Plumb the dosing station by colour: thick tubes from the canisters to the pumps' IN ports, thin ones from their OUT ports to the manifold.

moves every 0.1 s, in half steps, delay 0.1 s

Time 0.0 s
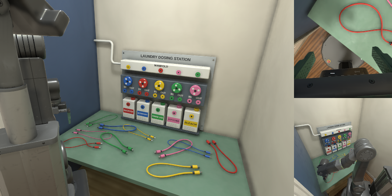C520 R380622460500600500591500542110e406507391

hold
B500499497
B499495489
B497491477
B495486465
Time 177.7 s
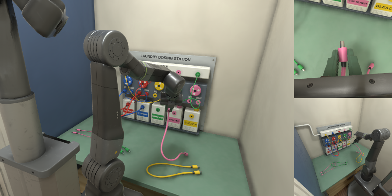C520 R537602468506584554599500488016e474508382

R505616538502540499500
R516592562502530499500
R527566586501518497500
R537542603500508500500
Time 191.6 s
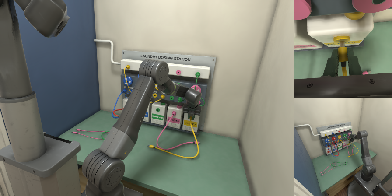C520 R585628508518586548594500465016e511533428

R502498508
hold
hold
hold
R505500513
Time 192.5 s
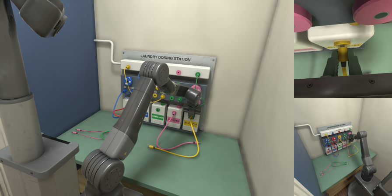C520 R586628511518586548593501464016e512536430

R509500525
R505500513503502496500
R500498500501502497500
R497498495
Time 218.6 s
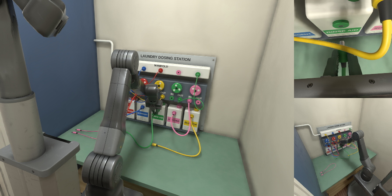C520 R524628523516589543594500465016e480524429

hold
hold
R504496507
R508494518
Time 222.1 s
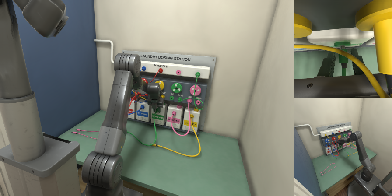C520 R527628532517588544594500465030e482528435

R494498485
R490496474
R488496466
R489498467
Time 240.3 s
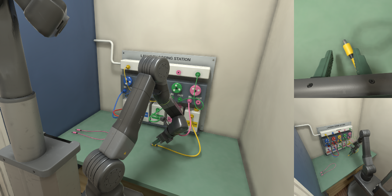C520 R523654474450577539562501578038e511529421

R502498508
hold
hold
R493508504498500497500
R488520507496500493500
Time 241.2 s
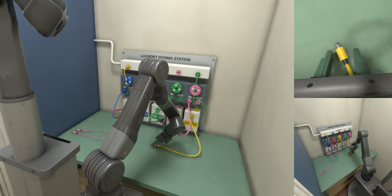C520 R521661477453579538562500578038e511533427

hold
R499502498
hold
hold
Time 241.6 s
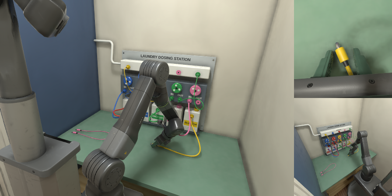C520 R521662477453580538562500578026e512533427

hold
hold
hold
hold
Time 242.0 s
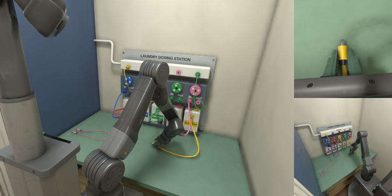C520 R521662477453580538562500578016e512533427

hold
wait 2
R497474499
R497452495
R488454470
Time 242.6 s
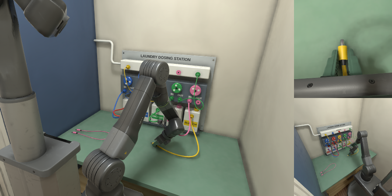C520 R521659477453580538562500578016e509530424

R479472445
R473484430
R471484427500502500500
R466462434499512498500
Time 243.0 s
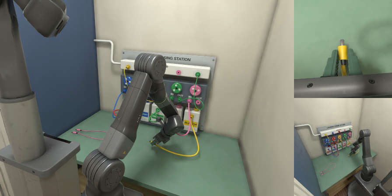C520 R517653465453580538563500578016e505523415

R463436450496524497500
R464408481495540496500
R468390513495550496500
R473386529496554497500
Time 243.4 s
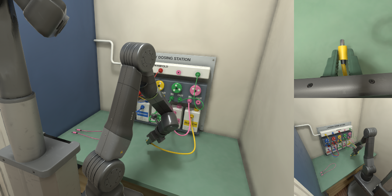C520 R510637458465582546579499561016e484511395

R477392533497552499500
R482400537498550501500
R487408542501548502500
R491418546503548501500
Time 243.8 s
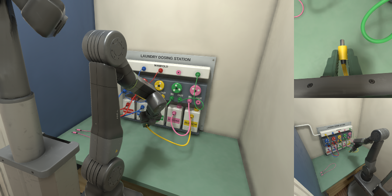C520 R505614465485583553596499528016e468507375

R493426550503546501500
R493434554505544502500
R496440555507542501500
R494446556507542501500
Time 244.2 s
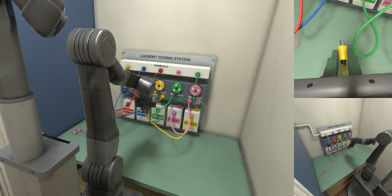C520 R504599477504582558600499495016e466507369

R497452561506540499500
R506474577504534500500
R518496595504526500500
R532518608
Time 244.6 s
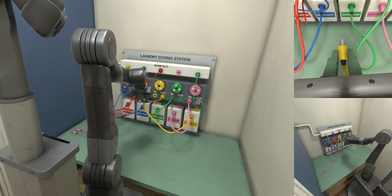C520 R504591492520579558595499469016e468507381

R541530610
R544536608
R540534601
R531522577
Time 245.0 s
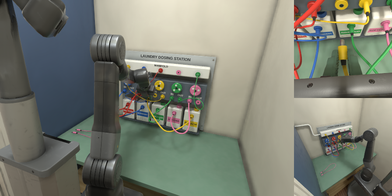C520 R512597516521579557594500466016e472513407

R523510549
R512502521
R503500505500502500500
hold
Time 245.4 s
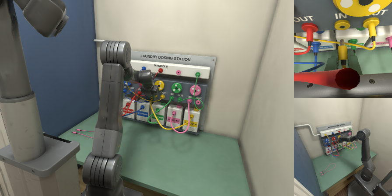C520 R516600526522579558594500465016e474515414

hold
hold
R506498506
R510496515
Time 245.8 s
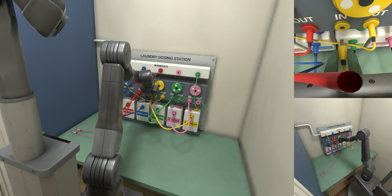C520 R516600526522579558594499465016e474516414

R511498519501500502500
R509496520
R508496518
R508498514
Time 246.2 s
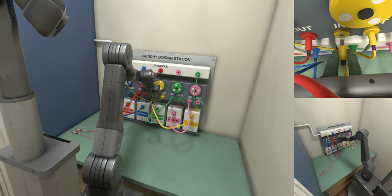C520 R519599531521579558594500465016e475517418

R506498510
R504498511502502499500
hold
hold
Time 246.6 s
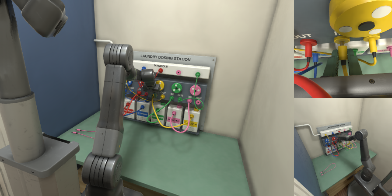C520 R519599533522579558593500465016e475518420

R503500505
hold
R504500507
R506500515
R509500525503500498500
R513502532505500497500
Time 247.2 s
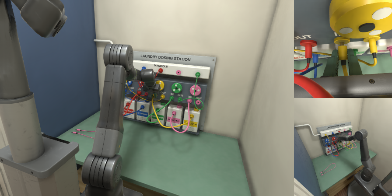C520 R520599534522579558594500465016e476519421

R514502538
R514502538
R511502528
R506502515
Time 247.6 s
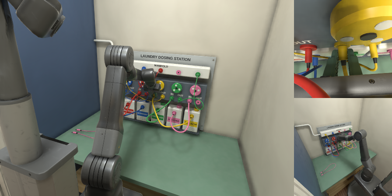C520 R520599535522579557594500465016e476520423

R502500503506500499500
R501500502
hold
hold
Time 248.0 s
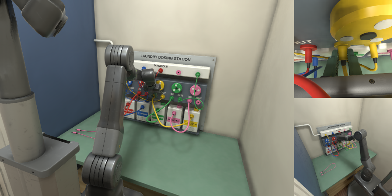C520 R520599535522579558594500465016e476519422

R501500502502500499500
R500500500500500500500
R500500496
R499500494500500500514
hold
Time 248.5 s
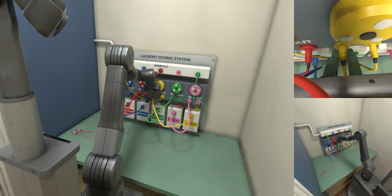C520 R520599535522579558594500465016e476519421

R498500492
hold
hold
hold
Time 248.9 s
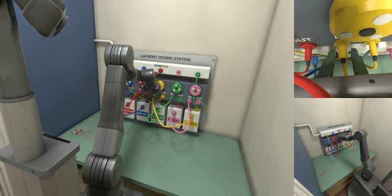C520 R520599534522579558594500465030e476519421

R495482482
R487464464500500500495
R480452447
R477454437
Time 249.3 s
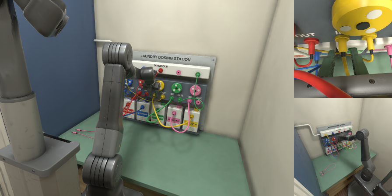C520 R518593528522578558594500465026e474515413

R477458433
R476460431
R474460432
R474460432
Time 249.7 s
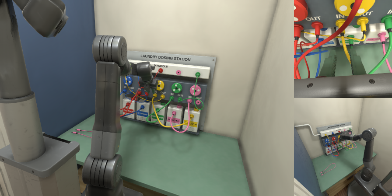C520 R512584513522578558594500465025e470510396

R476460431
R476460431
R474458432
R472462433
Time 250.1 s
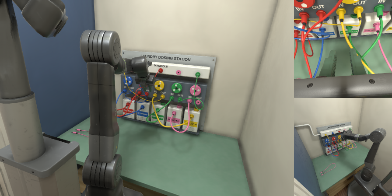C520 R507576498522578558594500465025e467507379

R463472441500494500500
R448488451500484500500
R422516470498470501500
R397542488498458501500
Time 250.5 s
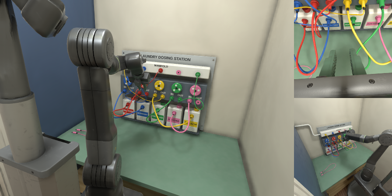C520 R495573488515578560597500477025e466507365

R387558503498452501500
R387562510498450501500
R387564515498452501500
R387566515498452501500
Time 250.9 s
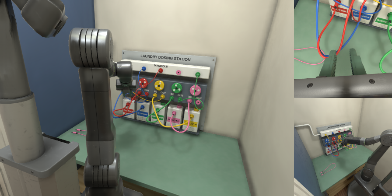C520 R470586490493579561599500512025e467507368

R386566513498454501500
R387566515498454501500
R387566515500454500500
R389566514500456500500
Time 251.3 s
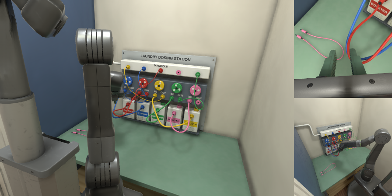C520 R446601493473580554589500545025e465507380

R389566514498456501500
R390566515498456501500
R391566517501454502500
R391568517501454502500
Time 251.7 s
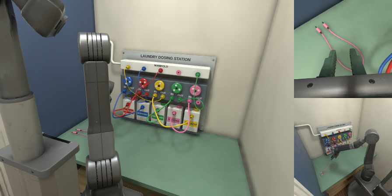C520 R421615496457580542570500572025e457510398

R394572520501454502500
R400576521501452502500
R403582524500454504500
R410586523501456506500
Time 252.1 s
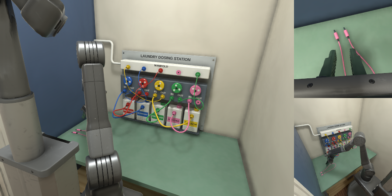C520 R399632500445580525541500591025e447520419

R420590521503462505500
R435588515502472503500
R457574510499484503500
R480552504
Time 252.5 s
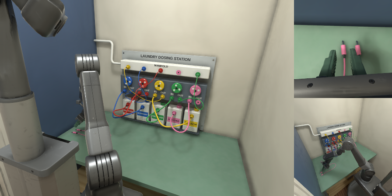C520 R385650504439578512521501598025e437533436

R494524501501500502500
R499506498
hold
hold
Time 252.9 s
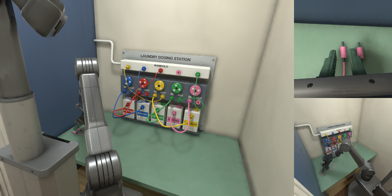C520 R384654504438578513521501598025e436535439

hold
hold
hold
R503496498
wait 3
R495510498
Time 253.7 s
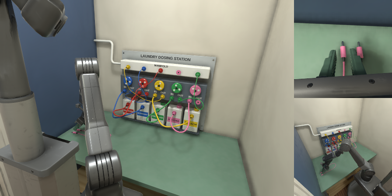C520 R384653504438578513521501598025e436535439

R488522500503500501500
R488530500
R491532500
R495526498
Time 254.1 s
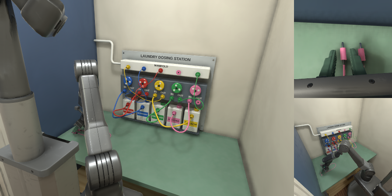C520 R381660504438577513521500598025e433539442

R496518497500500500475
R499508498
hold
hold
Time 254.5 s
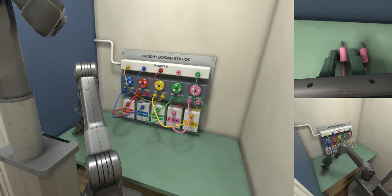C520 R381663505438577513521500598015e433541443

hold
hold
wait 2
R501472497
R505444497
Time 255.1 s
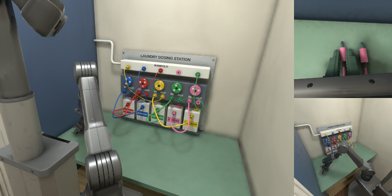C520 R381661505438577513521500598011e433539442

R521416488
R539400480500502500500
R556392473501506502500
R567398468500506500500
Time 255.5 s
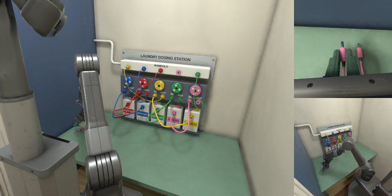C520 R389640501438577515523499597011e441527429

R572402465500506500500
R575404465500504500500
R576404465500504500500
R576406465498506501500
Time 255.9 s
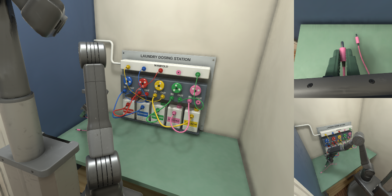C520 R405619494439577518527499596011e453515411

R578406464498506501500
R578406464500506500500
R576406465500506500500
R576404465500504500500
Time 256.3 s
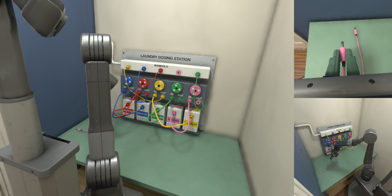C520 R421599486439577521532500595011e462509391

R576404465499504498500
R575406465499506498500
R575406465499506498500
R577406466500506500500
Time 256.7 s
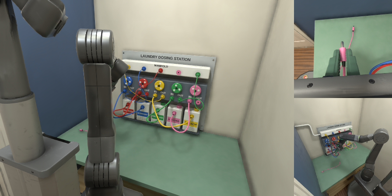C520 R438578478441577523536500593011e466507375

R579408465499506498500
R582410466499506498500
R585414467499508498500
R592422467499510498500
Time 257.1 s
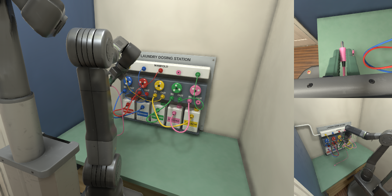C520 R456559470443578526541499591011e466507364

R603440468499512498500
R614458471499516498500
R619472471497520499500
R619480468499522498500
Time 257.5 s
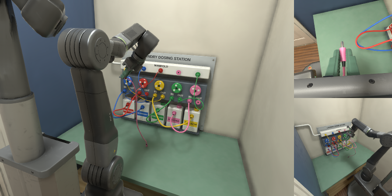C520 R479548463447578532552500585011e463507364

R620484465499526498500
R621486463499530498500
R621488463499530498500
R623488462499530498500
